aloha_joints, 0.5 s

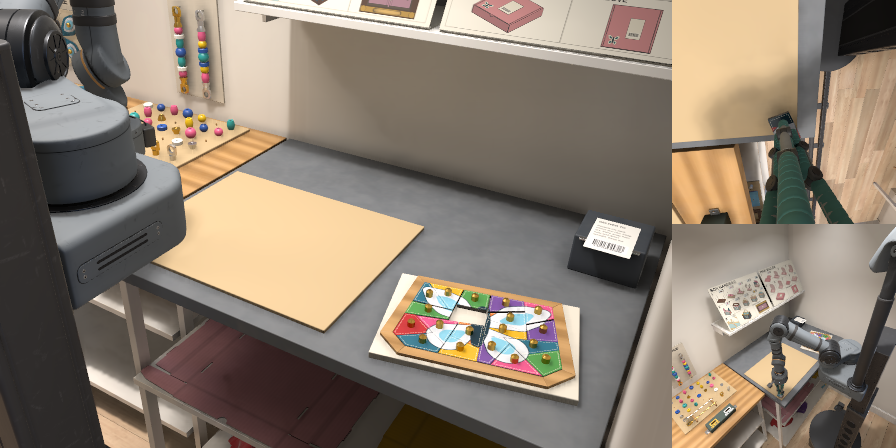R joints -71 41 54 130 1 -4 80, 344 284 48, -1 0 -100, -76 -66 1, 11. Torso joints 862. Base. Camera -350 -589 666, 74 45 -50, 52 -85 1
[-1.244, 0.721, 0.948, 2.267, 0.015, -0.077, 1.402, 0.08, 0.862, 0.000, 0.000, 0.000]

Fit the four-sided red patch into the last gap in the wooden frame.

[-1.061, 0.848, 0.794, 2.484, 0.044, -0.156, 1.131, 0.00, 0.862, 0.000, 0.000, 0.000]
